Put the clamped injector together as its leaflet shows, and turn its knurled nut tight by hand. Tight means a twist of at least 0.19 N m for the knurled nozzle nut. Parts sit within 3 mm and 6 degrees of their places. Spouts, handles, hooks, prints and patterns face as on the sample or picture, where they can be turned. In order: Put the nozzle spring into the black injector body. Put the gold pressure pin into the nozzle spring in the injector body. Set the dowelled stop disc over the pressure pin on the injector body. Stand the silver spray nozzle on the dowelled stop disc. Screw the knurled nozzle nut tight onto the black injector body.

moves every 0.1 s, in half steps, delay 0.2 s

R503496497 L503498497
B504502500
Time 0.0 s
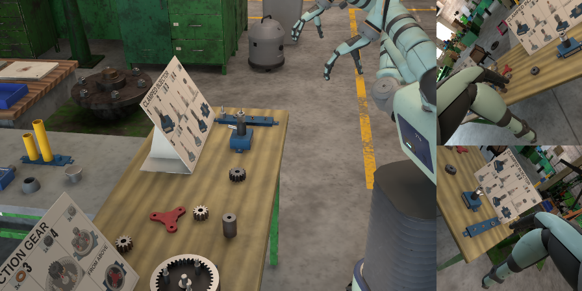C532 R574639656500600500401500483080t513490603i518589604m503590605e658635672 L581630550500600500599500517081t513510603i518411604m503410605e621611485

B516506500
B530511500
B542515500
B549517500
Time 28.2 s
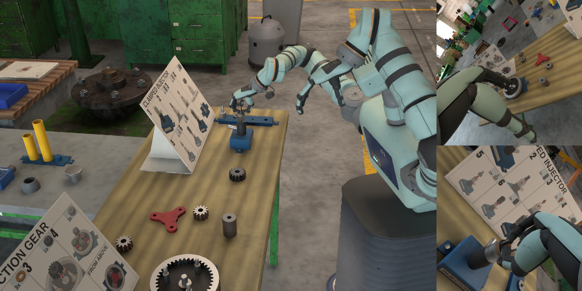C532 R509687603490599508402488517000t515529590i516545591m505538554e574658660 L553620483500600500599500517081t513510603i518411604m503410605e603620434

R503496500t500502500m500499502
R504496502
hold
hold
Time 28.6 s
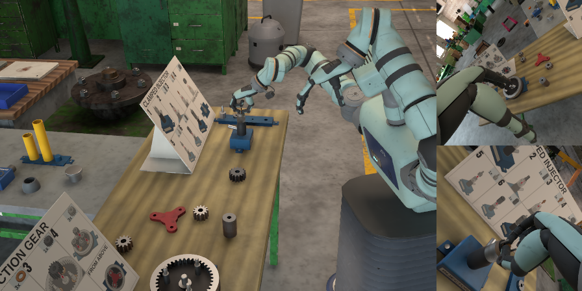C532 R509687604490599508402488517000t515529590i516545591m505537556e574658660 L553620483500600500599500517081t513510603i518411604m503410605e603620434

hold
Rt500501500i500499501m500500501
Rt500496505i498508509m500500502
Rt499481514i496525515m500500503
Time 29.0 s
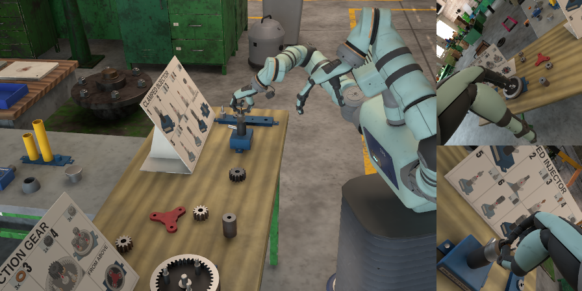C532 R509687604490599508402488517000t515529590i516546592m506537556e575658660 L553620483500600500599500517081t513510603i518411604m503410605e603620434

Rt496468514i496538512m500500504
Rt497465509i497540506m500500504
Rt498467505i501523498m500500503
Rt497463501i502510498
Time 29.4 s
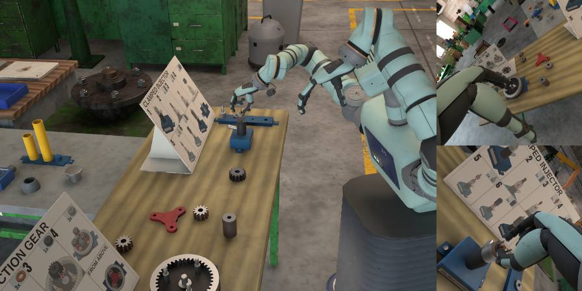C532 R509683603488599508402487517018t515527603i511579606m506536560e574657660 L553620483500600500599500517081t513510603i518411604m503410605e603620434

Rt496459497i501504499
Rt498455495
Rt498451492
R501492504t500499499i500491502
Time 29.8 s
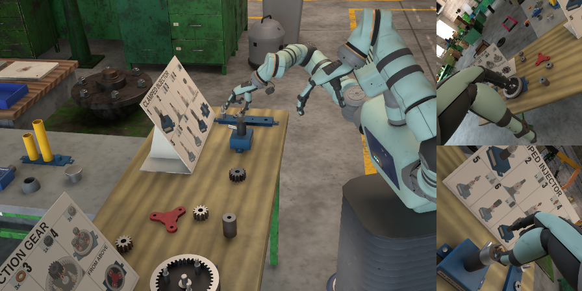C532 R509686603490599508402489517052t512498605i513589604m506536562e574658660 L553620483500600500599500517081t513510603i518411604m503410605e603621434

R504462499t500519503i500486502
R505452509501498501500t500523504i500484501
R499472547499492499500t501515502i500488500
R494498583497486494500t500509500i500490500
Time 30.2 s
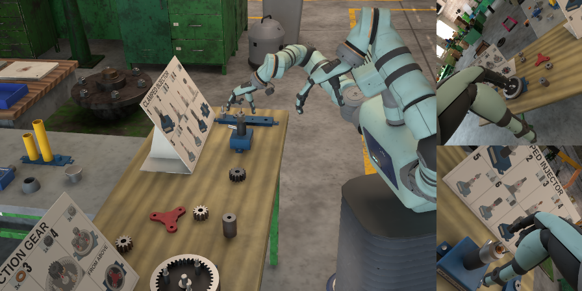C532 R509681605489599508402488517043t512500604i513576606m506536562e575657660 L553620483500600500599500517081t513510603i518411604m503410605e603620434

R494518599497478494500t500508500i500495500
R496530600497474494500t500509500i500495500
R494538599497474494500t500502500i500496500
R492544593496474496500t500503500
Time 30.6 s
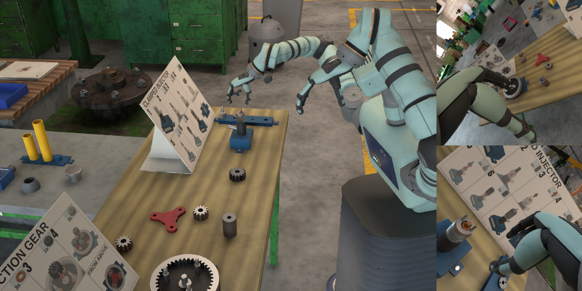C532 R508685625494600505400493502028t513511605i513567606m506536562e595651665 L553620484500600500599500517081t513510603i518411604m503410605e603620434

R494552583497472494500t500499500
R496556571497474494500t500505499i500495499m500500499
R499550547497480494500t500502500i500499500m500500501
R500536521499484496500i500501500
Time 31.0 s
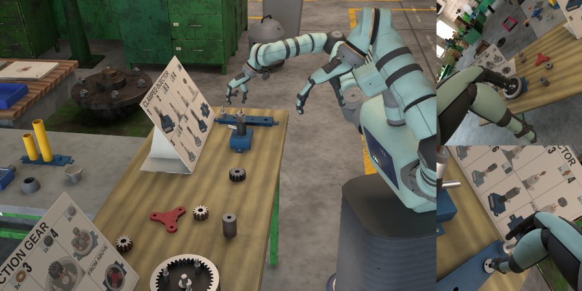C532 R506697644498600500402498482024t513513605i513563605m506536562e602650665 L553620483500600500599500517081t513510603i518411604m503410605e603620434

R501516504i500502500
R501500499
hold
hold
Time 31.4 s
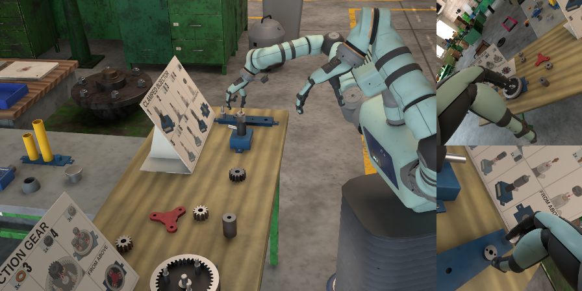C532 R506702647500600500403499475022t513515605i513563605m505536563e601651665 L553620483500600500599500517081t513510603i518411604m503410605e603620434

hold
hold
R503498497
hold
R503496497
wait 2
R501510499500498500500
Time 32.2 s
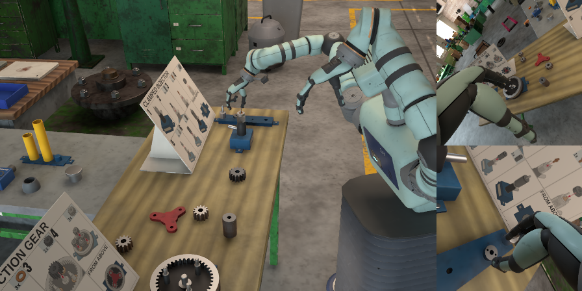C532 R506702647500600500403500475022t513515605i513564605m505536563e601651665 L553620483500600500599500517081t513510603i518411604m503410605e603620434

R501524499
R503528497
R503526497t500503500i500498500
R501520499t500506500i500496500
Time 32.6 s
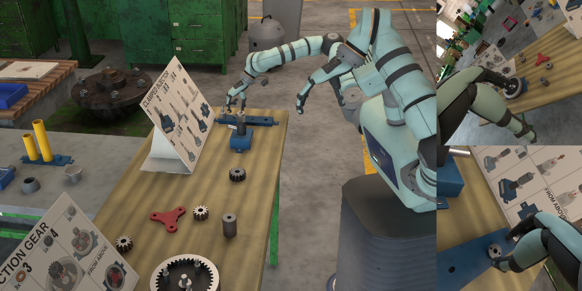C532 R506707646500600500403500474022t513515605i513564605m505536563e600651665 L553620483500600500599500517081t513510603i518411604m503410605e603620434

R501512499i500496500
R501504499t500505500i500496500
R503500500t500505500i500496500
Rt500505500i500496500
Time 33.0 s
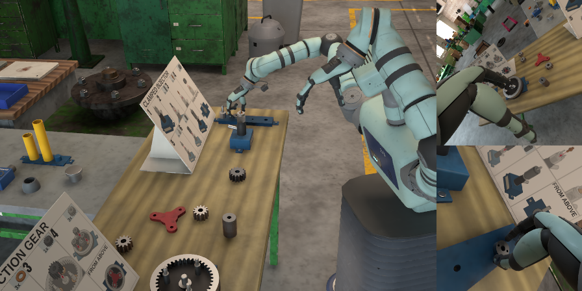C532 R506711646500600500403500474015t513520605i513560605m506536563e599651665 L553620483500600500599500517081t513510603i518411604m503410605e603620434

Rt500505500i500496500
R503496497t500502499i500497499m500500499
Rt501506498i501493498m500500498
Rt501510497i501490497m500500497
hold
Rt501511497i501490498m500500497
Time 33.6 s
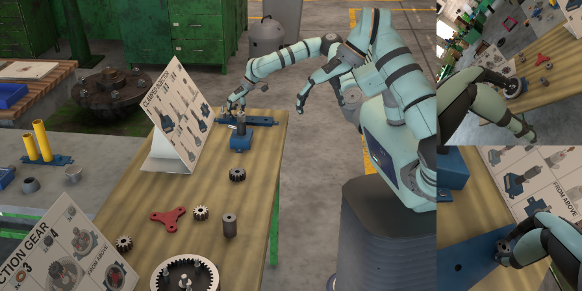C532 R506711646500600500403500474011t513522604i513557605m506536561e599651665 L553620483500600500599500517081t513510603i518411604m503410605e603620434

Rm500500497
hold
Rm500500497
hold
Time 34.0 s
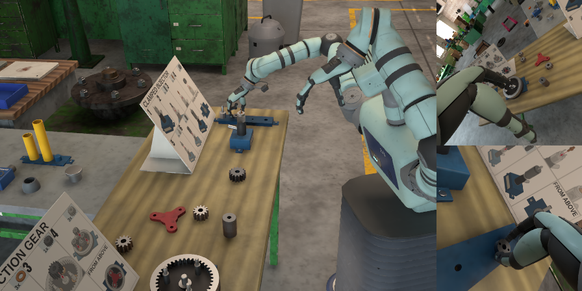C532 R506711646500600500403500474010t513523604i513557605m506536558e599651665 L553620483500600500599500517081t513510603i518411604m503410605e603620434

R501490499
R501480499m500500498
R502464496500508500500
R505448490500514500500e504502502
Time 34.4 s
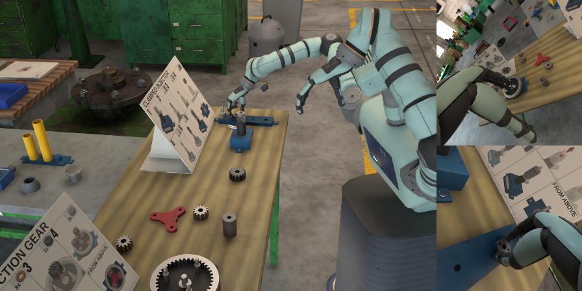C532 R506710646500600500403500474010t513524604i513557605m506537555e599651665 L553620483500600500599500517081t513510603i518411604m503410605e603620434

R506430476500520500500t500509498m500501498
R505420461500524500500
R507422445501526499500
R508428434500528500500
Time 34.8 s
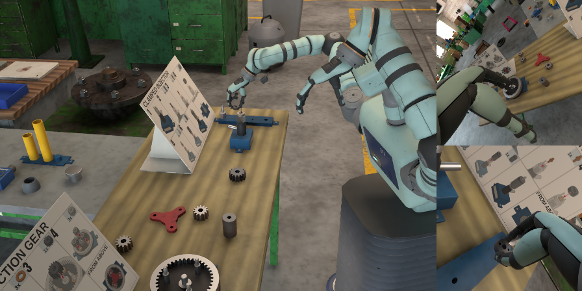C532 R506696642500600500401500489011t513523604i513557605m506537553e601650665 L553620483500600500599500517081t513510603i518411604m503410605e603620434

R507436427500528500500
R509440423500526500500
R510448418500526500500
R509454417499528499500
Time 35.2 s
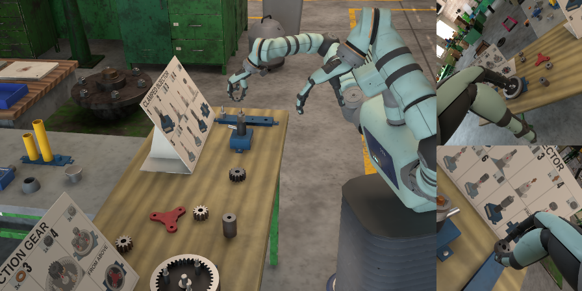C532 R508682626500600501400500509011t513523604i513557605m506538553e592652664 L553620483500600500599500517081t513510603i518411604m503410605e603620434

R509464417499528501500
R509478420500526500500e409508458
R509496441500522500500e437500465
R506510465501518501500
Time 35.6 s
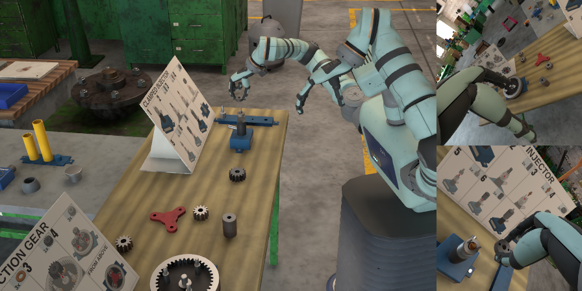C532 R509675608500600500404500530011t513523604i513557605m506538553e572656658 L552620483500600500599500517081t513510603i518411604m503410605e603620434

R504510486500510500500
hold
hold
R503496500
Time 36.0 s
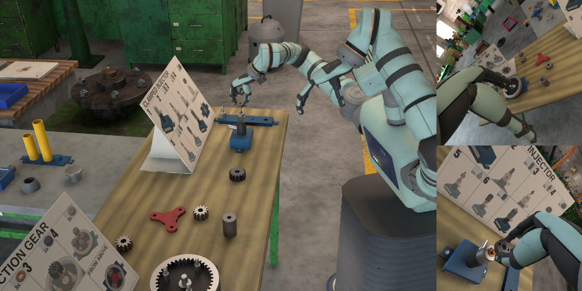C532 R509676603500600500407500537011t513523604i513557605m506538553e568656656 L553620483500600500599500517081t513510603i518411604m503410605e603620434

hold
R504502499
R504506499500502503500
R503506500
R503506500
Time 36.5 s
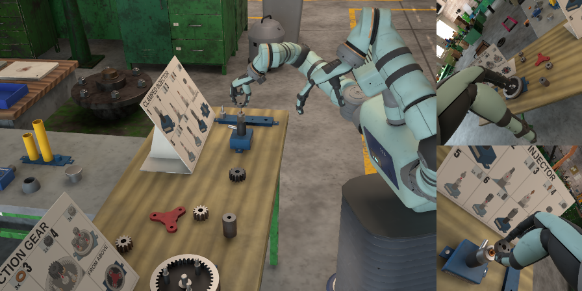C532 R510677603500600500407500537011t513523604i513557605m506538553e568656656 L553620483500600500599500517081t513510603i518411604m503410605e603620434

R504506499
R504506499
R501506499
R501506499
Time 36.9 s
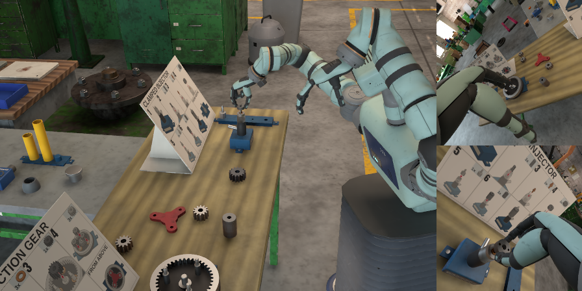C532 R510679603499600500408499538011t513523604i513557605m506538553e569657657 L553620483500600500599500517081t513510603i518411604m503410605e603620434

R503508500
R503506500
R501506499
R501506499
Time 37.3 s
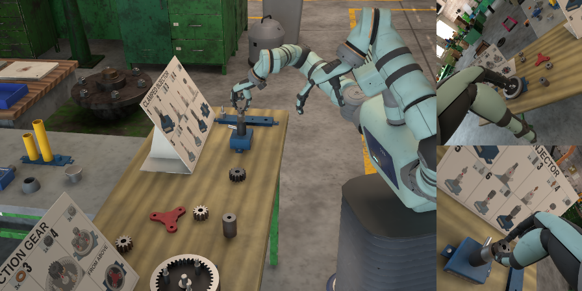C532 R510682603499600500408499538011t513523604i513557605m506538553e569657657 L553620483500600500599500517081t513510603i518411604m503410605e603620434

R504502499
hold
hold
hold
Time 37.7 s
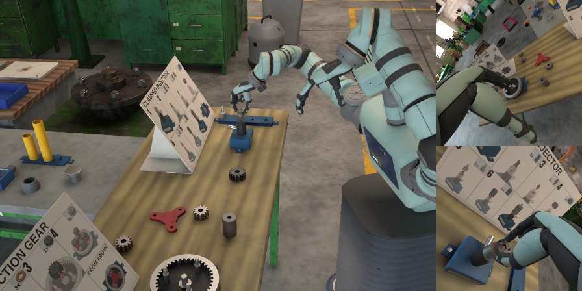C532 R510683603499600500408499538011t513523604i513557605m506538553e569658657 L553620483500600500599500517081t513510603i518411604m503410605e603620434

Rt501509498i501492498
Rt500500501i501502501m499498510
Rt500486502i500517502m499504531
Rt500473500i503524501m498532549
Rt500472499i503523499m501554542
Rt500477497i502513498m501545525
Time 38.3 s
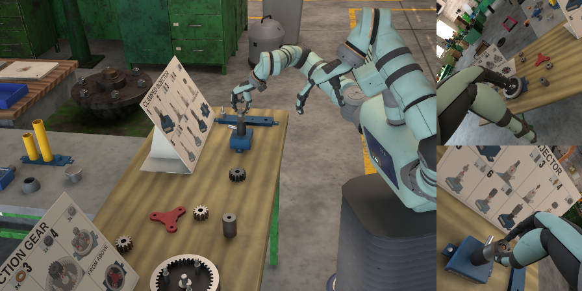C532 R510683603499600500408499538021t512517606i514567607m502535571e569658657 L553620483500600500599500517081t513510603i518411604m503410605e603620434

R501500499i502509497m500534506
Rm498513499
Rm499507499
R503494500t500502501i500499500m499498500
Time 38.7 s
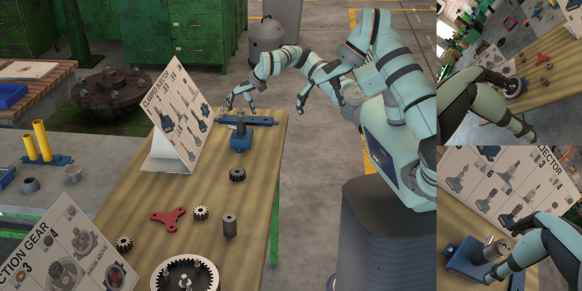C532 R510683603499600500408499538080t512491604i517586605m505585606e569658657 L553620483500600500599500517081t513510603i518411604m503410605e603620434

R501476504t500507501i500494500m500491500
R496462514t500511501i500491500m500487500
R483476544t500512501m500488500
R470498578i500492499m500488500
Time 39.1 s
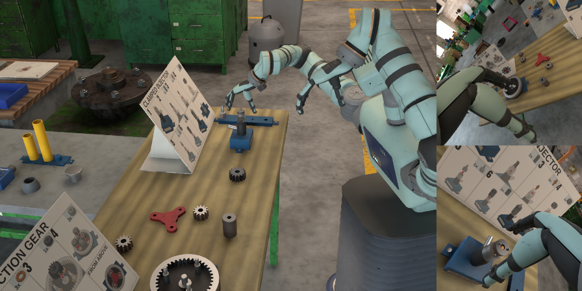C532 R509680604499600500408499538077t512493604i518581606m504584605e569657657 L553620483500600500599500517081t513510603i518411604m503410605e603620434

R466514594t500506499i500491499m500488500
R465524596500498500500t500503498i500490500m500495500
R464530594t500507499i500495500m500495500
R465534593501498501500t501500500i500499500m500499500
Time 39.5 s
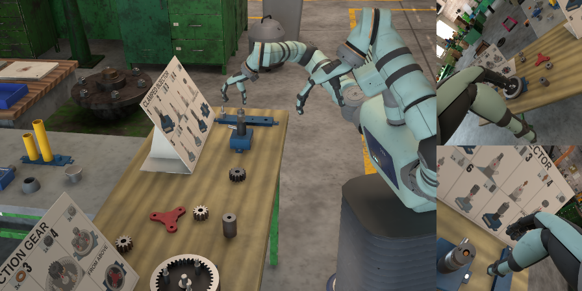C532 R503681621500600500407500538052t513504605i518570605m504569605e579657662 L553620483500600500599500517081t513510603i518411604m503410605e603620434

R467542586501498501500t500505500i500496500m500496500
R470548578501498501500i500499500m500498500
R481546557i500499500
R491538532500498500500t500501500i501500500
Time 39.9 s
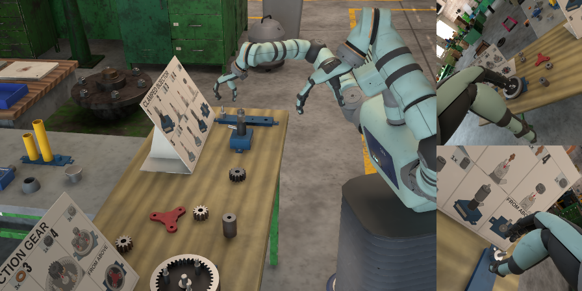C532 R495690641500600500407500536044t513508605i518565605m504566605e585656664 L553620483500600500599500517081t513510603i518411604m503410605e603620434

R498522513t500504500i500497500m500499500
Rt500502500i500501500m499500500
Rt500503500i500499500m500499500
Rt500501500i500502500m500501500
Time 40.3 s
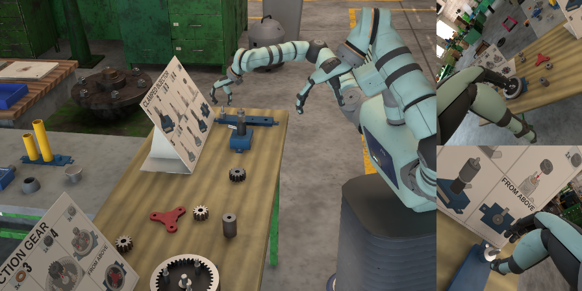C532 R492698648500600500406500535039t513512605i518564605m504565605e585656664 L553620483500600500599500517081t513510603i518411604m503410605e603620434

R501498499
R501514499i500501500
R502530496
R502534496
R503532497t500502500i500498500m500498500
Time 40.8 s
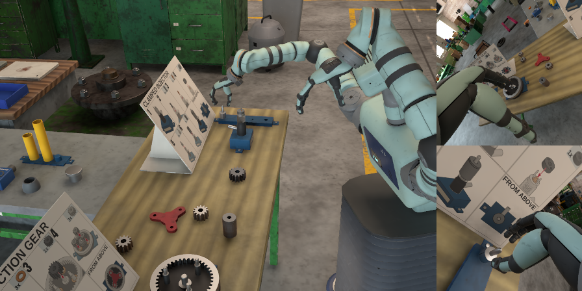C532 R492700648500600500406500535039t513513605i518565605m504565605e585657664 L553620483500600500599500517081t513510603i518411604m503410605e603620434

R503524497t500505500i500495500m500495500
R501516499t500505500i500495500
R503508500t500505500i500495500m500495500
R503502500t500504500i500495500m500495500
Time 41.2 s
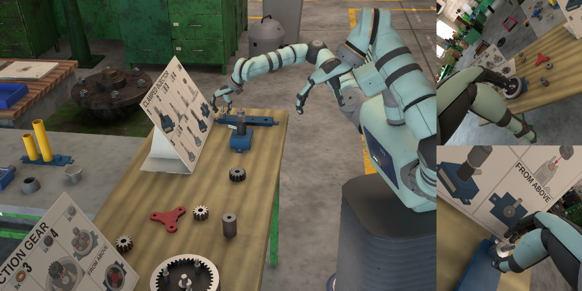C532 R492707647500600500406500535034t513516605i518562605m504563605e585658664 L553620483500600500599500517081t513510603i518411604m503410605e603620434

Rt500504500i500495500m500495500
Rt500504500i500495500m500495500
Rt500505500i500495500m500495500
Rt499500500i500499500m500497500
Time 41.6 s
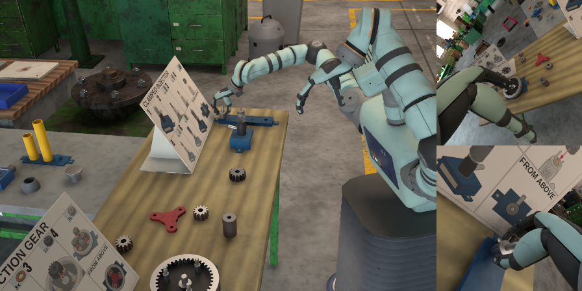C532 R492709647500600500406500535024t513520605i518556605m504557605e585658664 L553620483500600500599500517081t513510603i518411604m503410605e603620434

R503496497t500504499i500497499m500499499
Rt500509497i500495498
Rt501513497i500493498m500498499
Rm500497499
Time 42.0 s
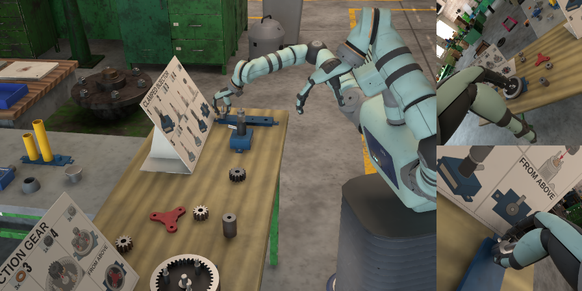C532 R492709647500600500406500535022t513520605i518555605m504555605e585658664 L553620483500600500599500517081t513510603i518411604m503410605e603620434

Rt501509498
Rt501507499i499495499
hold
R501490499
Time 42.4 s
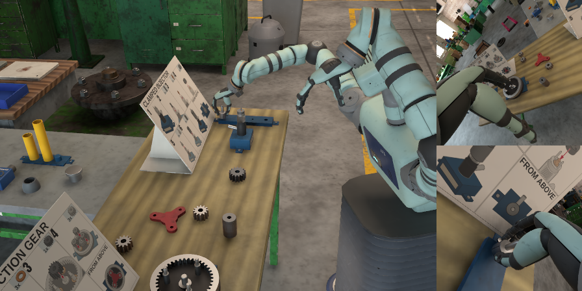C532 R492709647500600500406500535020t513522604i518555605m504556605e585658664 L553620483500600500599500517081t513510603i518411604m503410605e603620434

R501480499
R504464496501504501500
R506446492501506501500
R513428475500508500500
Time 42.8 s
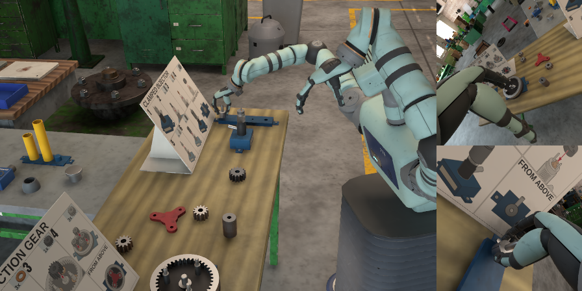C532 R492706647500600500406500535020t513522605i518555606m504555605e585657664 L552620483500600500599500517081t513510603i518411604m503410605e603620434

R518416457500512500500t500510497i500494498
R523420442500514500500t501511497i500493498
R526426433500512500500m500496499
R528434427500512500500i499493498
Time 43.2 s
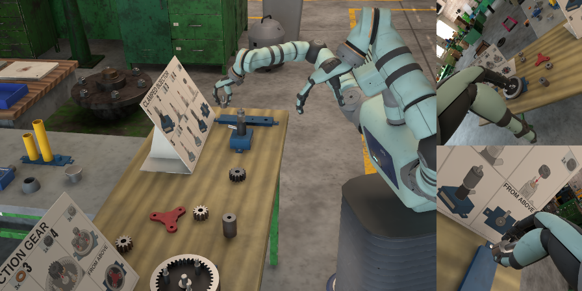C532 R495691640499600500410499543020t513522605i518555605m504555605e583657663 L553620483500600500599500517081t513510603i518411604m503410605e603620434

R531440421500512500500e449506479
R533446417500512500500e445498471
R536452414501512499500
R536464411501512499500
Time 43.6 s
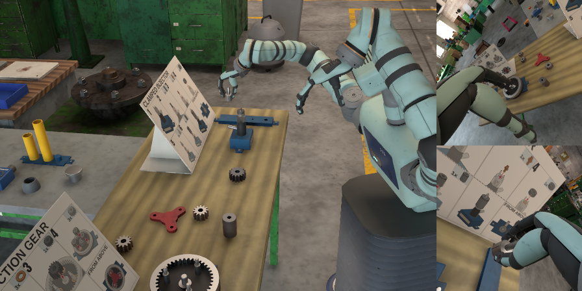C532 R501678624499600500414499551020t513522605i518555605m503555605e573657659 L553620483500600500599500517081t513510603i518411604m503410605e603620434

R533474414499512499500
R526492436499512499500e471470467
R519510461500508500500e487476479
R511510482500504500500
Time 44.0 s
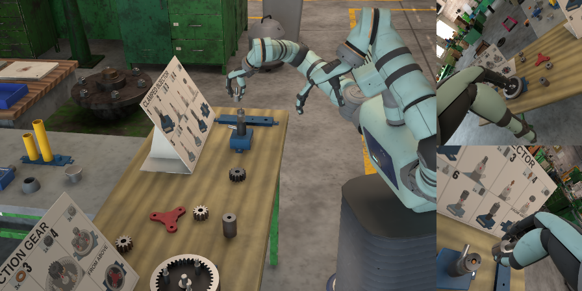C532 R507672606499600500419499559020t513522605i518555605m503555605e564652652 L552620483500600500599500517081t513510603i518411604m503410605e603620434

hold
hold
hold
Rt499510497
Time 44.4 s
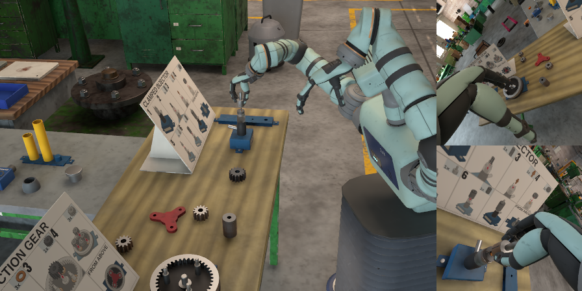C532 R509674603499600500421499561020t513522605i518555605m503555605e564651651 L553620483500600500599500517081t513510603i518411604m503410605e603620434

R503500497499496499500
R503504497500490497500
R503506497500490497500
R504506499
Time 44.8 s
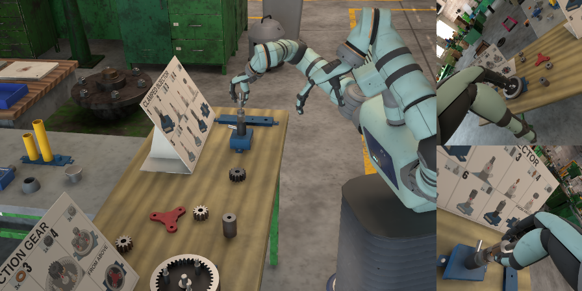C532 R509674603500600500419500559020t513522604i518554605m503555605e564651651 L553620483500600500599500517081t513510603i518411604m503410605e603620434

R503508500500498500500
R503506500
R501506499
R503506497
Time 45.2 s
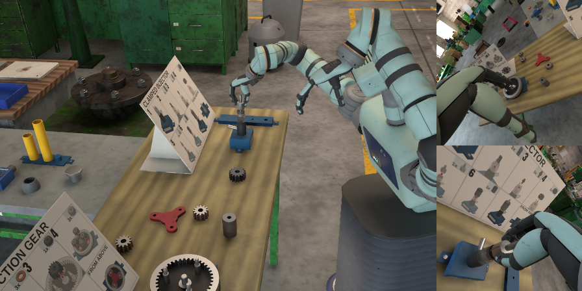C532 R509677603501600500417501556020t512522604i518554605m503555605e565653652 L553620483500600500599500517081t513510603i518411604m503410605e603620434

R504502499
R503498500
hold
hold
